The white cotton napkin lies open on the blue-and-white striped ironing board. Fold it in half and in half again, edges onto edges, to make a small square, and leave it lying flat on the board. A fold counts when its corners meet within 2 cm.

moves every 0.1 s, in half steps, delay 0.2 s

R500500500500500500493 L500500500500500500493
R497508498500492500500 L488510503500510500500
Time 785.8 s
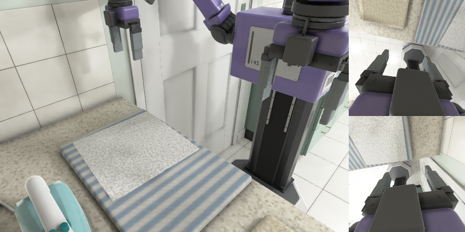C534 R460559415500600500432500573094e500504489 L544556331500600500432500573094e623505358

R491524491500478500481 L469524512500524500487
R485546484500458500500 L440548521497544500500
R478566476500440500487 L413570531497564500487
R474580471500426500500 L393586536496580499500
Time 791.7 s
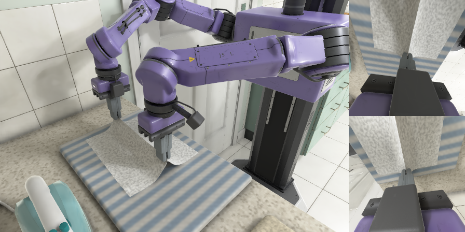C534 R449598394496600496425494434002e482532473 L488598349496600496575505566002e573541363

R538420411490496510500 L543418417490496510500
R536430417491496509500 L541430423493496510500
R529446430492496507500 L535446434
R524460443495498506500 L527460446496498505500
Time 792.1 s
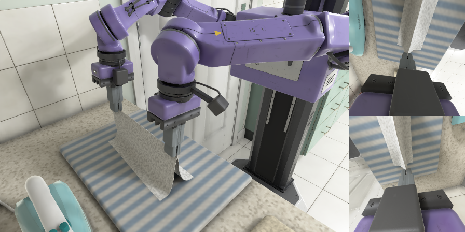C534 R454585381491599492427487433002e488528464 L494585337490599491573513567002e582533357

R518476459496498505500 L518474461
R512486474 L513484475
R513494492498500503500 L515494493496500502500
R519502509495500504500 L519502509495500504500
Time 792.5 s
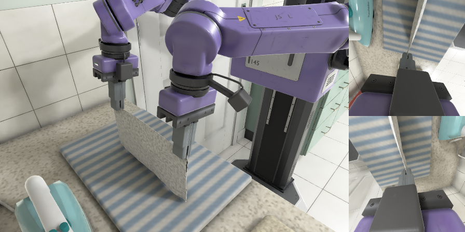C534 R458580373488599489428484432002e492528458 L498580329488599490572516568002e586531355

R532514528494500505500 L533516526494500505500e556478471
R547530544492500507500 L548530543494498505500e572476466
R560548556492500507500 L560546556494500508500e585478461
R569564562492500507500e479474584 L567562564494500508500e586482464
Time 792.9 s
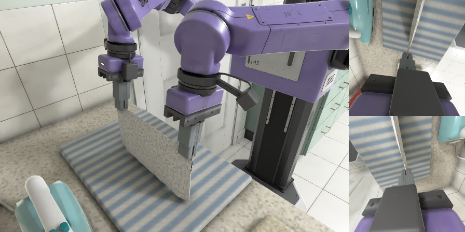C534 R461581375485598487428480433002e491524464 L502581332486598487571519567002e593528351

R572578567492500507500e481482577 L572578567493500510500e581488467
R575588567492498507500e485488568 L574590569492500507500e572494473
R572596567492498507500e489490556 L571596569492500507500
R569596562492498507500e494494542 L569596565492500507500
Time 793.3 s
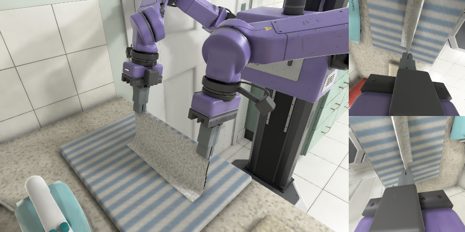C534 R472592385481597483429474434002e488520476 L512592341481597482570526567002e605526346

R559588555492500507500e496494529 L559588558494500508500
R550578546492500507500e498498516 L550578546494500508500
R537558534495500506500 L537558534495502506500
R527542524496500505500 L525542523496502505500
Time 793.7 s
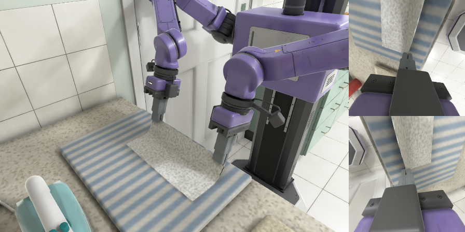C534 R481606394477595478431468435002e487519482 L522606350477595478569531565002e611526343

R517524515 L514524515
hold
hold
hold
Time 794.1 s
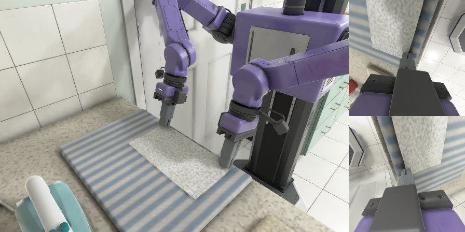C534 R485611397475594477431466436002e487519482 L525611353475594477569534564002e613527343

hold
R500496500500500500520 L502496501500500500520
R502492501500500500525 L503492502500500500525
R503484502 L505484504
R505476504 L506476502
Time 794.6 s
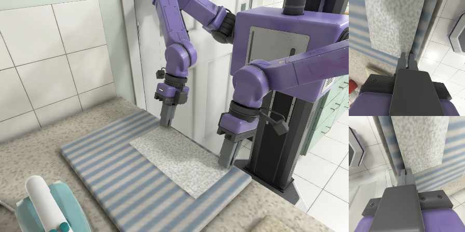C534 R485611397475594477431466436027e487519482 L525611354475594477569534564027e613527343

R502464501500510497500 L508464496501500498500
R497454498499522494500 L512452487502500497507
R489454492498544489500e517482490 L520444473506500492500
R481460486500564483500e520482475 L528440458510500490506
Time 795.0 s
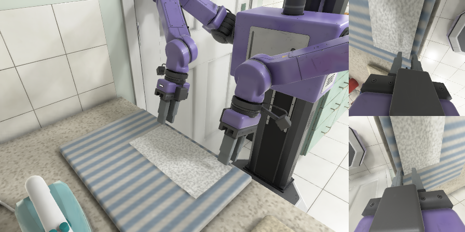C534 R485606397475594478429467438027e489517484 L526606353475594477569533564034e615525343

R476474482499584477500e521488461 L536438447513500485500
R473486480499596474500e522492449 L540442438516500485506
R472496477500604473500e520498445 L544446433517500483500
R472506477498608472500 L545452431516500482506
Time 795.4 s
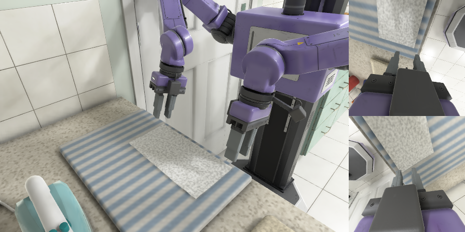C534 R482601395478597486408475470027e492514479 L531597346482597483571525566046e622524343

R470512476500610470500 L546458430516500482500
R469518478498608472500 L546464430516500482505e519510494
R469520478498604472500 L544468433516500482500e513512492
R473522480499594474500 L542474439515502483503e508510493
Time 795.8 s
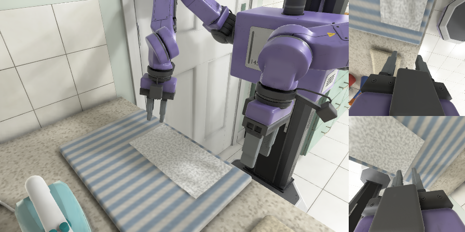C534 R477603392489599496404490527027e494515470 L538590336491599492572513568057e626525342

R479518482498580479500 L534480450512502487500
R482514487499562484500 L527486463510500490500
R489508492500540490500 L518490476
hold
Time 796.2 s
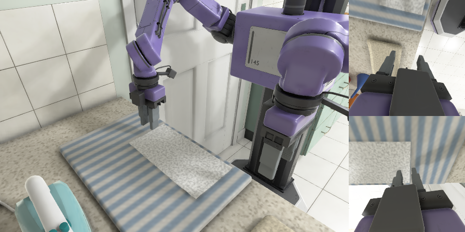C534 R474606389500600498426501567027e494519465 L544587327498600499573502568060e627526341

R498502499
hold
hold
hold
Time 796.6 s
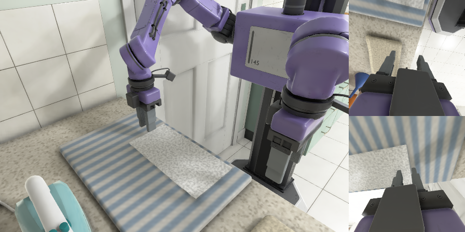C534 R473606388502600498432503573027e494520464 L545586325500600500573500568060e627526341

R502516501
R502530501500502500500
R502538501e491518496
R500534500
R500526500
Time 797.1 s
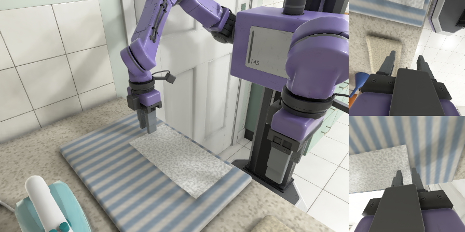C534 R473610388502600499432502574027e494521463 L545586325500600500573500568060e627526341

R500520500 L500500500
hold
hold
R502502497
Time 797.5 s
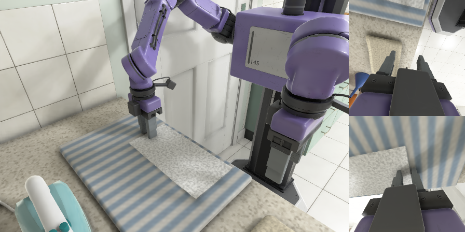C534 R473613388502600498433503574027e493523462 L545586325500600500573500568060e627526341

R504504495500500500494
R508504493
R508504493500500500490
R509504491500500500490
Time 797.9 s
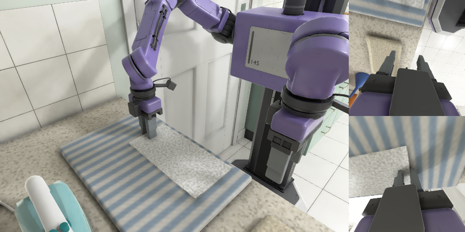C534 R473613388502600498433503574021e493523462 L545586325500600500573500568060e627526341

R508504493500500500497
R508504493
R508504493
hold
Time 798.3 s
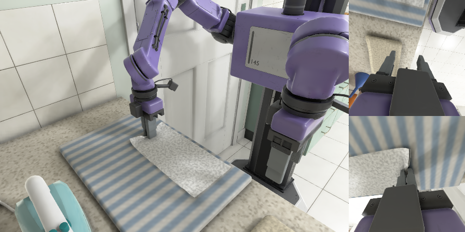C534 R474613387502600498433503574007e494523461 L545586325500600500573500568060e627526341

R502502497
R501502498
hold
hold
R502484497503500502500
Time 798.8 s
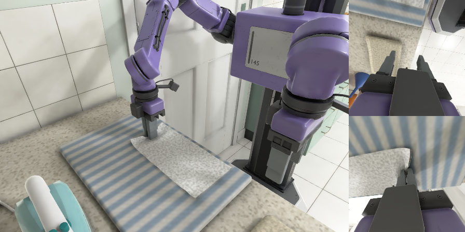C534 R475613386502600498433503574007e494523461 L545586325500600500573500568060e627526341

R506462495505500504500
R513434485
R525412476
R537404463
R549404449
